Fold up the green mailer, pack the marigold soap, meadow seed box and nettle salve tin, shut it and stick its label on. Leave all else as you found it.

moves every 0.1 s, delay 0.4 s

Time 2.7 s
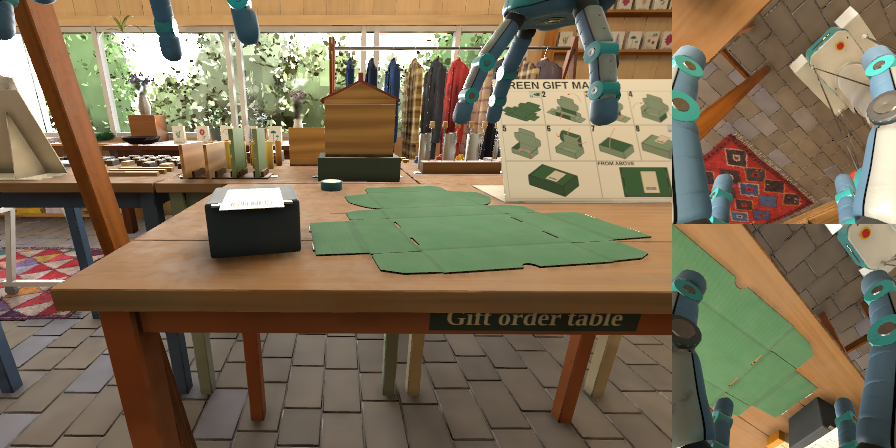C518 R548500327500600500400500492126t500427623i572500623m500572623r428500623e608462288 L469488303500600501600500508126t500573623i573500623m500427623r427500623e402445275 E495518

R500477499e498483500 L500477499e502481500
R500477499e498483500 L500477499e501481499
R500480499e499484500 L500481499e501483500
R500479499e499484500 L500479499e501483500
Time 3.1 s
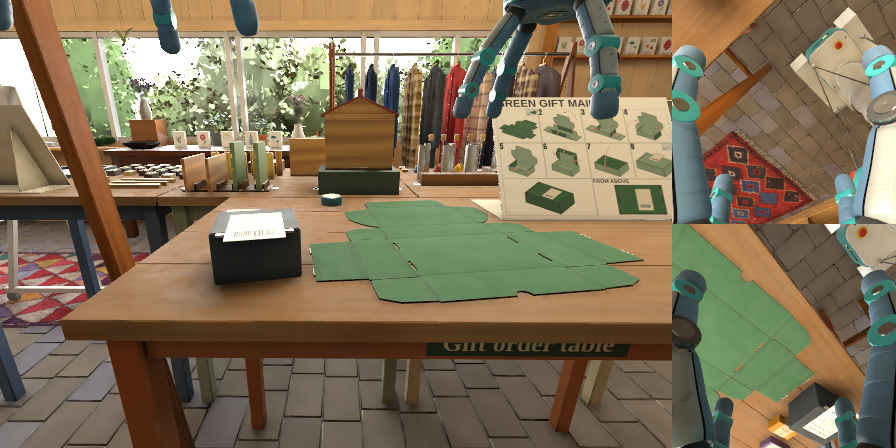C518 R548499327500600501400500492126t500427623i572500623m500572623r428500623e607464288 L469486303500600502600500508126t500573623i573500623m500427623r427500623e402447275 E495518

R500479499e499483500 L500478499e501482500
R500478499e499483500 L500478499e501482500
R500478499e498484500 L500479499e501482500
R500480499e499485500 L500480499e501483500
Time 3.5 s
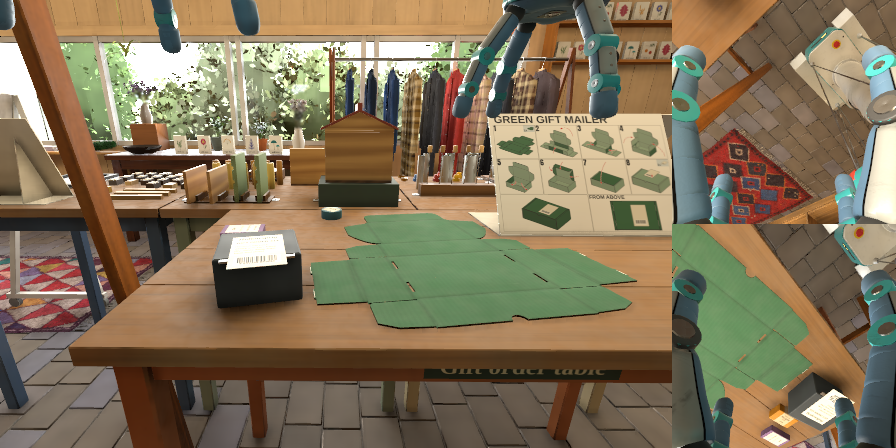C518 R548499327500600501400500492126t500427623i572500623m500572623r428500623e606466288 L469487303500600501600500508126t500573623i573500623m500427623r427500623e403448275 E495518

R500481499e499485500 L500480499e501484500
R500481499e499486500 L500481499e501485501
R500480499e499485500 L500481499e501484501
R500479499e498485501 L500480499e501483501
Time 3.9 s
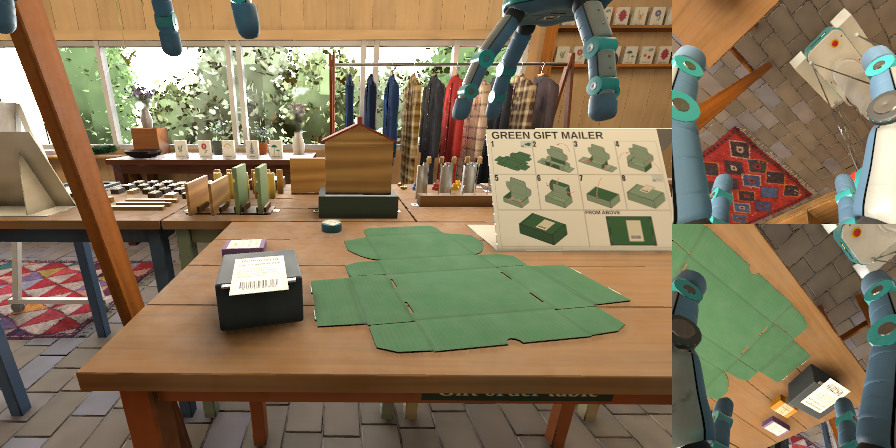C518 R548499327500600501400500492126t500427623i572500623m500572623r428500623e606468288 L469487304500600501600500508126t500573623i573500623m500427623r427500623e403449275 E495518

R500479499e498485501 L500479499e501482501
R500480499e499485501 L500479499500500500500e501482501
R500483499e499486500 L500483499e500484501
R500488499e499492501 L500488499e500490502
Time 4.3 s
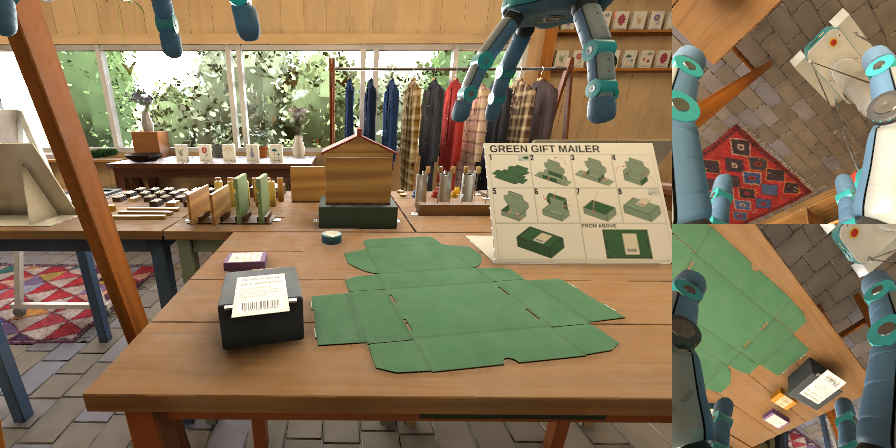C518 R548500327500600501400500492126t500427623i572500623m500572623r428500623e605470288 L469487304500600501600500508126t500573623i573500623m500427623r427500623e403451275 E495518

R500494499e499499501 Le501497502
Re500502500 L501497499
hold
hold
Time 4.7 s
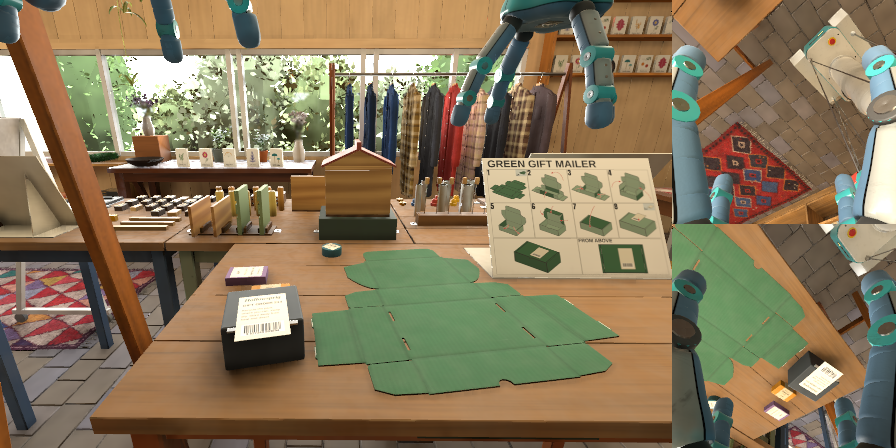C518 R548501327500600501400500492126t500427623i572500623m500572623r428500623e605472289 L469488304500600501600500508126t500573623i573500623m500427623r427500623e403452275 E495518

hold
hold
B500500497
B500500491
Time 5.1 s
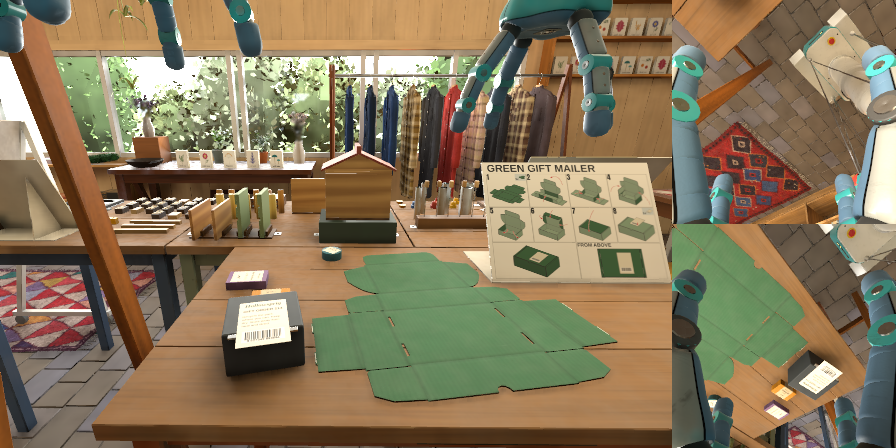C518 R548502327500600501400500492126t500427623i572500623m500572623r428500623e604474289 L469489304500600501600500508126t500573623i573500623m500427623r427500623e403454276 E495518

B500500482
L500498498 B500500474
R502498498 L501498498 B500499466
B500497459
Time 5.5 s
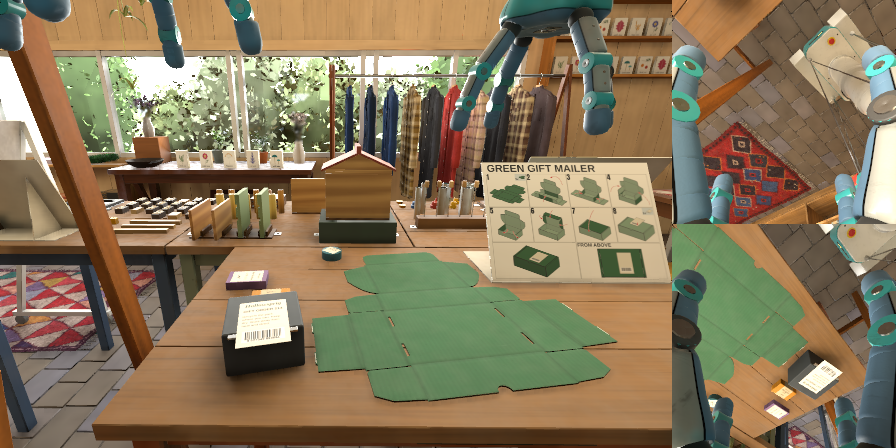C518 R548502327500600501400500492126t500427623i572500623m500572623r428500623e604474289 L469489304500600501600500508126t500573623i573500623m500427623r427500623e403454276 E495518

B500496453
B500495447
L501499500 B500493441
R501498498 B500491436
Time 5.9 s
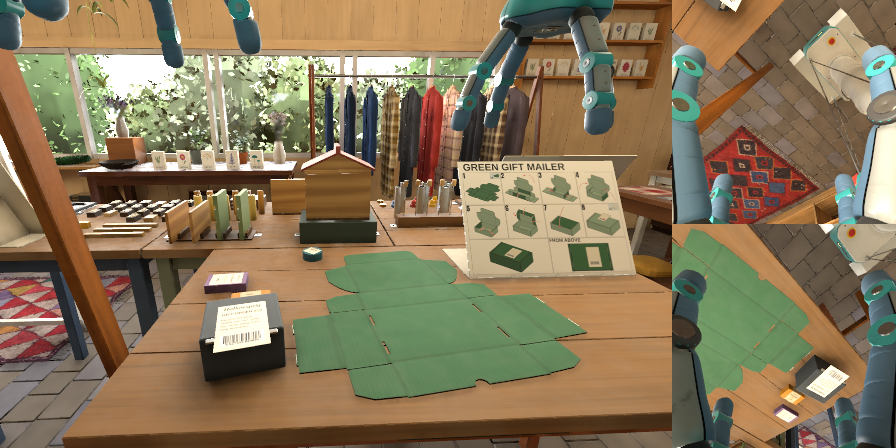C518 R548502327500600501400500492126t500427623i572500623m500572623r428500623e605474289 L469489304500600501600500508126t500573623i573500623m500427623r427500623e403454276 E495518

B500489432
B500486428
B501484425
B501481422
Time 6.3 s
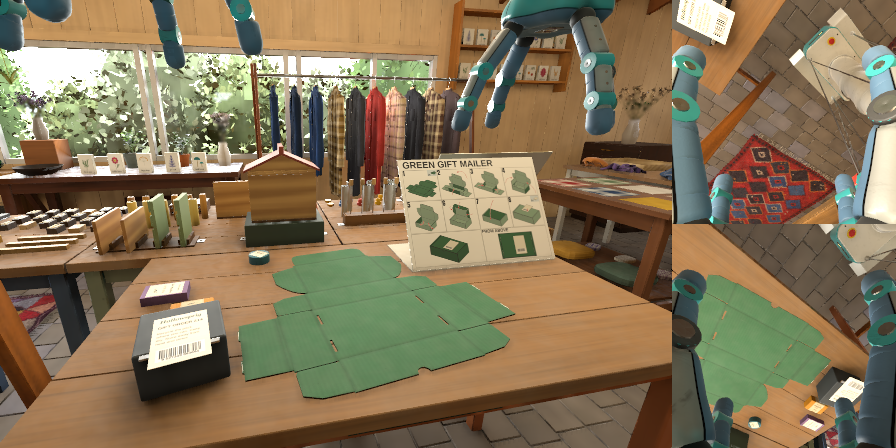C518 R549502327500600501400500492126t500427623i572500623m500572623r428500623e605474289 L469489304500600501600500508126t500573623i573500623m500427623r427500623e404454276 E495518

R501499500 B502478422
B503476419
R501498499500501500500 B505473420
L502499501 B505470429
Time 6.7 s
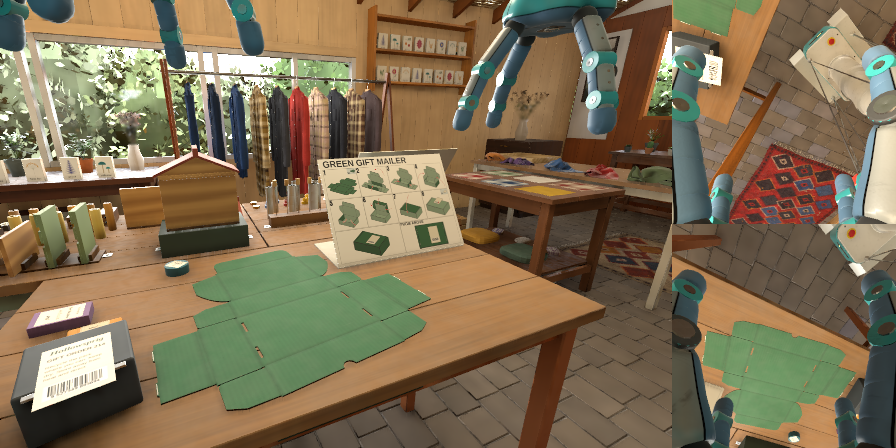C518 R549502327500600501400500492126t500427623i572500623m500572623r428500623e605474289 L469489304500600501600500508126t500573623i573500623m500427623r427500623e404454276 E495518

B505467435
B504464441
B504461445
R500499500 B504459446
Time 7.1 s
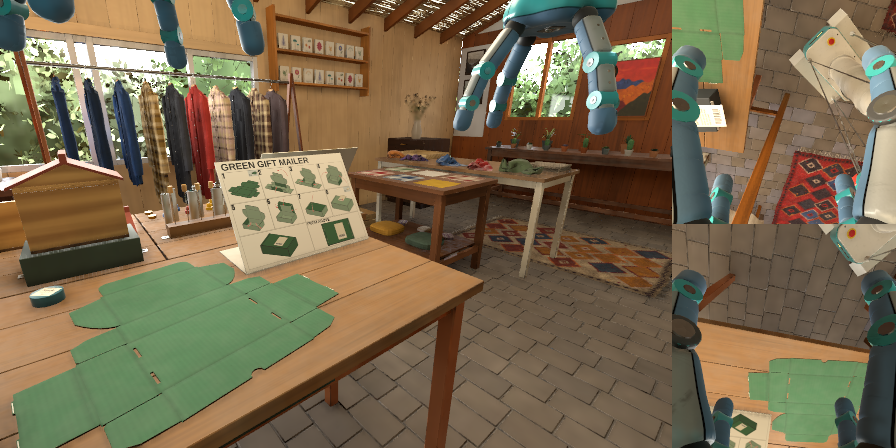C518 R549502327500600501400500492126t500427623i572500623m500572623r428500623e605474289 L469489304500600501600500508126t500573623i573500623m500427623r427500623e404454276 E495518

B503456453
B503454461
R499498499500499500500 B502452466
L499499499 B502449473
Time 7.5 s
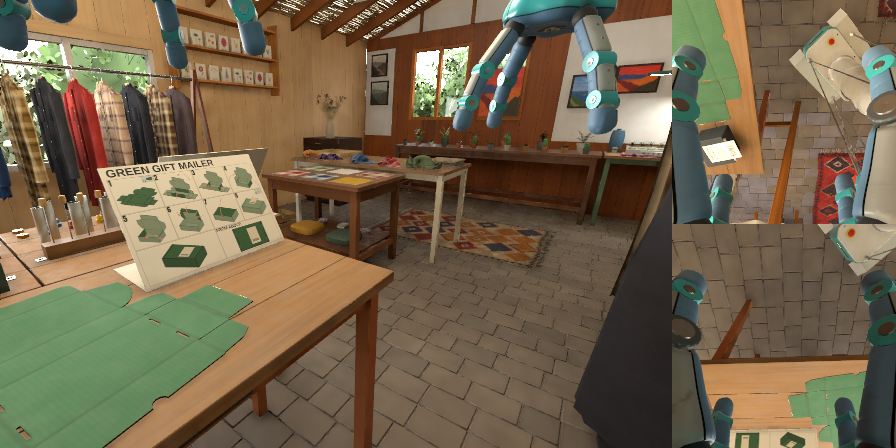C518 R549502327500600501400500493126t500427623i572500623m500572623r428500623e605474289 L469489304500600501600500508126t500573623i573500623m500427623r427500623e404454276 E495518

B501448476
B500446485
B500445492
L499497496500500500500 B499444490
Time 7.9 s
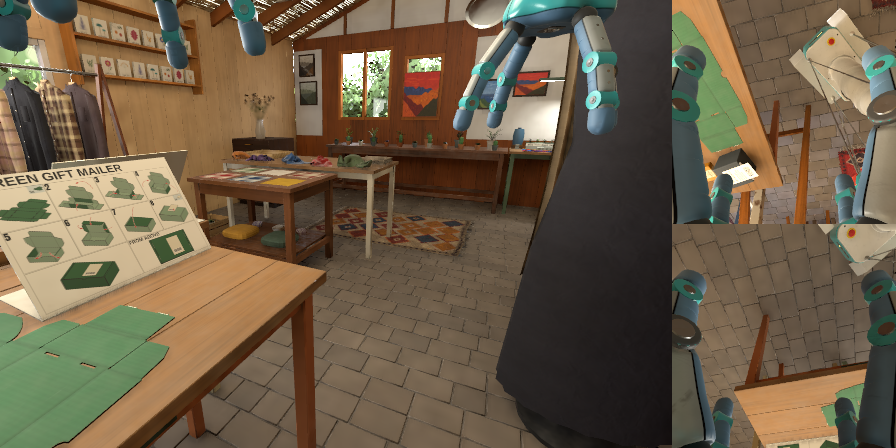C518 R549502327500600501400500492126t500427623i572500623m500572623r428500623e605474289 L469489304500600501600500508126t500573623i573500623m500427623r427500623e404454276 E495518

L502498498 B499443502
R499500500 B501442509
B509443508
B522442516
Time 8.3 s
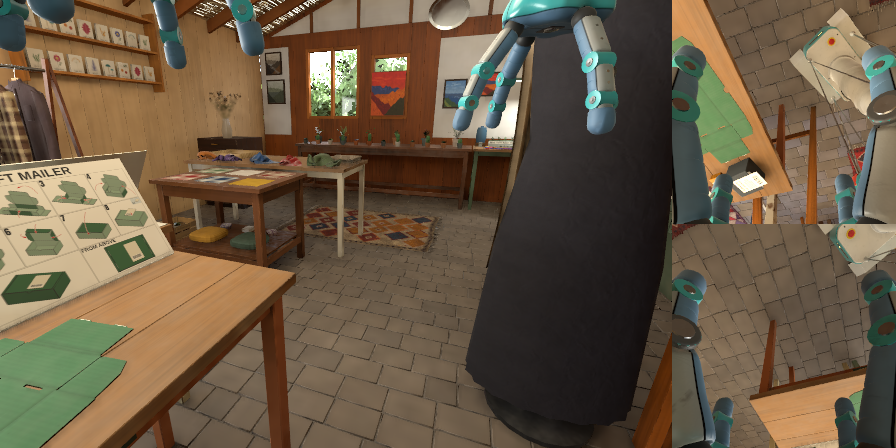C518 R549502327500600500400500492126t500427623i572500623m500572623r428500623e605474288 L469489304500600501600500508126t500573623i573500623m500427623r427500623e404453276 E495518

L500500502 B533443520
B542444522
B551445523
B557446523
